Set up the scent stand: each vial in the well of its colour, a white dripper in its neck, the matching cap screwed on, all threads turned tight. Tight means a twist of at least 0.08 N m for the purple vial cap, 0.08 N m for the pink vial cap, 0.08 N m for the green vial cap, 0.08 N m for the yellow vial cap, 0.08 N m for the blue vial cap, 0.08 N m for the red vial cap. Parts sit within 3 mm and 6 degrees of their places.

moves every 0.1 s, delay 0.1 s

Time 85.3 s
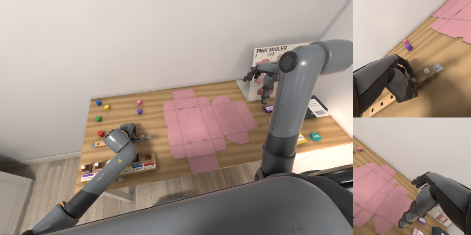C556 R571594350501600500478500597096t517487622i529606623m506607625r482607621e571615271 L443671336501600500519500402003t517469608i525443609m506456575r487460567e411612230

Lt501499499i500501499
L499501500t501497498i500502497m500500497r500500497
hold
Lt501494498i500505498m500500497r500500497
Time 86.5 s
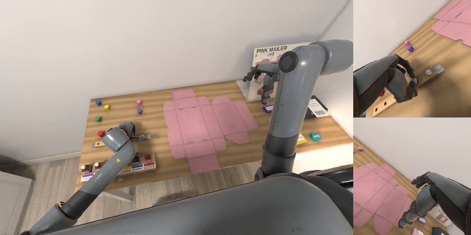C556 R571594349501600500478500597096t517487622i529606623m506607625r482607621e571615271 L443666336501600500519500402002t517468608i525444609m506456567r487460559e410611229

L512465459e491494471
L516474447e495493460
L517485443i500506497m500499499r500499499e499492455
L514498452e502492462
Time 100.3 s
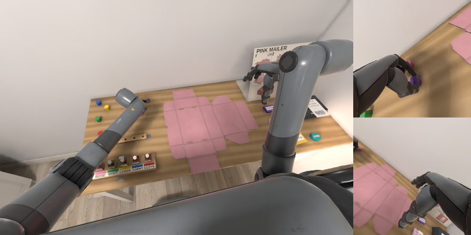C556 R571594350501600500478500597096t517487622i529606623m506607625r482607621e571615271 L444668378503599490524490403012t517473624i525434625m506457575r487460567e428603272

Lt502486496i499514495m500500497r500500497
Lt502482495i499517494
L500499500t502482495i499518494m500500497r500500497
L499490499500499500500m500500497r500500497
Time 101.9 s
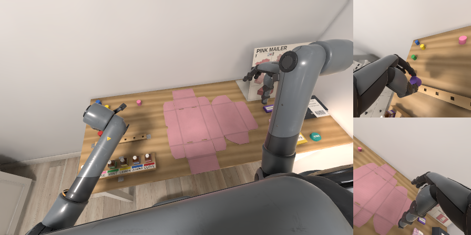C556 R571594349501600500478500597096t517487622i529606623m506607625r482607621e571615271 L420645332507600496583492445009t515471623i525436625m506456564r487458557e419615233

L471498444499475501500e506500458
L471500444499478501500e508498458
L472502445499481501500e508495457
L477505455499486501500e506494464
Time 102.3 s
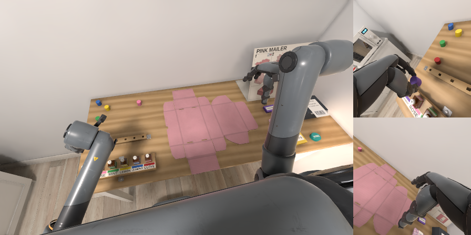C556 R571595350501600500478500597096t517487622i529606623m506607625r482607621e571615271 L408644308508600499597492478009t516471623i525436625m506455564r487458557e422615215

L483508468499491501500
L491507483499495500500
L497503494
hold
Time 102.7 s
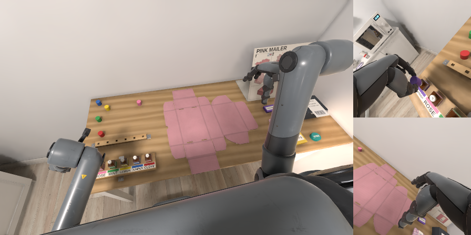C556 R571594350501600500478500597096t517487622i529606623m506607625r482607621e571615271 L401647294508600500599492492009t516471623i525436625m506455564r487458557e424613203

Lt506483495r500499499
hold
L500501500502500500500
L499503500505500499500
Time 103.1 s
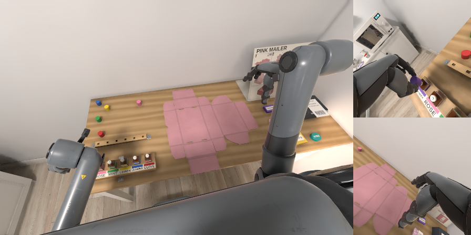C556 R571594349501600500478500597096t517487622i529606623m506607625r482607621e571615271 L400647293508600499599492493009t517471623i525436625m506455564r486457556e424613203

L499505500504500498500
L500505499
L501506500
L501506500
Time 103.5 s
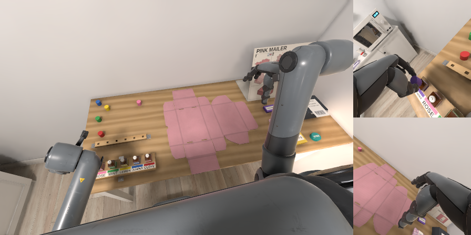C556 R571594350501600500478500597096t517487622i529606623m506607625r482607621e571615271 L400648293509599504599491493009t517472623i525436625m506455564r486457556e425612200

L500506500
L500506500
L500505500
L500503500
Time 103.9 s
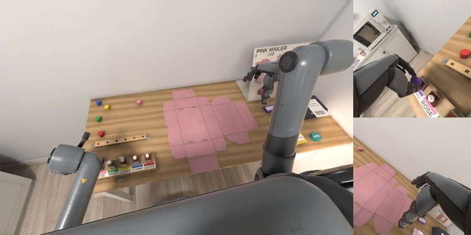C556 R571594349501600500478500597096t517487622i529606623m506607625r482607621e571615271 L400651293509599504599491493009t517472623i525436625m506455564r486457556e426612200

hold
hold
L500500500
hold
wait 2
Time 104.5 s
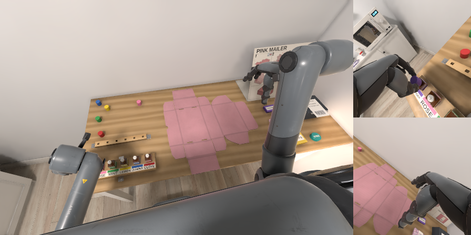C556 R571594349501600500478500597096t517487622i529606623m506607625r482607621e571615271 L400652293509599504599491493010t517472623i525436625m506455564r486457556e426612200

hold
Lt503483495
L499500500500508500500t503482495i498519493
L499501501500522500500
L499501501500537500500
L498501501500550499500e459464468
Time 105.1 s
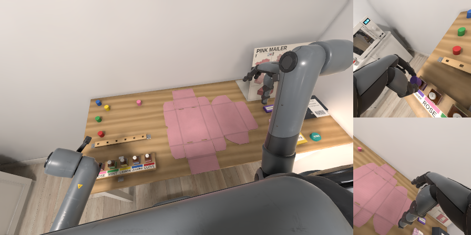C556 R571594349501600500478500597096t517487622i529606623m506607625r482607621e571615271 L400652294510600502595491471009t517472623i525436625m506455564r486457556e423610196

L498501502500557499500
L499501502500558499500e447447483
L500501502500557499500
L501501502501554499500
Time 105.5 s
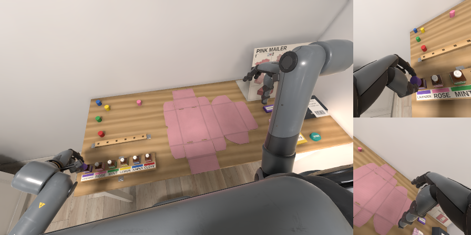C556 R571594350501600500478500597096t517487622i529606623m506607625r482607621e571615271 L400652294508599494543491410009t517472623i525436625m506455564r486457556e404593186

L501501502501548499500
L501501501500541499500
L501501501500536499500
L501501501500534500500
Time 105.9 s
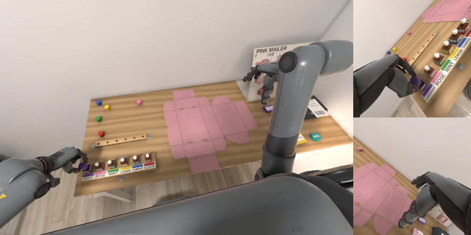C556 R571595350501600500478500597096t517487622i529606623m506607625r482607621e571615271 L400652295503599491477491403009t516472623i525436625m506455564r486457556e382567194

L500501501499534500500e483469536
L499501500499534500500
L501500500500536499500
L502500500500540499500
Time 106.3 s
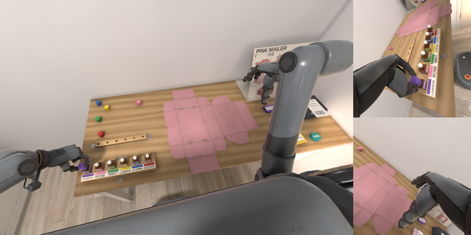C556 R571595349501600500478500597096t517487622i529606623m506607625r482607621e571615271 L400652295498600490433491426010t516472623i525436625m506455564r486457556e374554208

L502501500499546500500
L503501500499553500500
L503500499499557500500
L502500499499558500500
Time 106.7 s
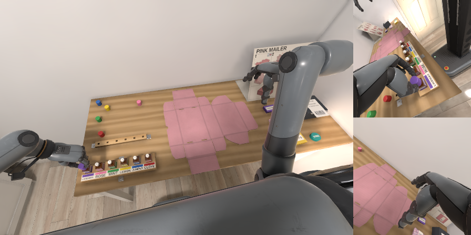C556 R571595350501600500478500597096t517487622i529606623m506607625r482607621e571615271 L401652295493600494401492488010t516472623i525437625m506455564r486457556e374564217

L502501498499559500500
L502501498500559500500
L501500497500558501500
L500500497500559501500
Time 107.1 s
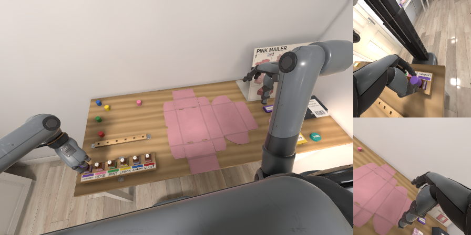C556 R571595349501600500478500597096t517487622i529606623m506607625r482607621e571615271 L402652294492600502427493568010t516472623i525437625m506455564r486457556e376572231

L500501498499559501500
L499501498500559501500e500496516
L499500498500553501500e497488512
L499500499500545501500e496484510
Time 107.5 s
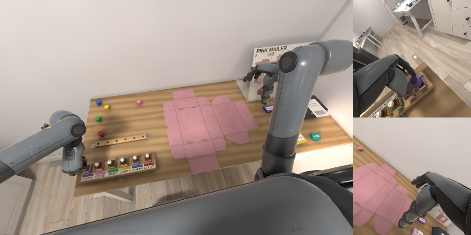C556 R571594349501600500478500597096t517487622i529606623m506607625r482607621e571615271 L402652294497600508505492600010t516472623i525437625m506455564r486457556e377572239

L499500499500530500500t502490498i499510497e496484507
L500500500500513500500t500501500i500501500
L500498501500496500500i500499500
L501495501500479500500t500501500i500498500
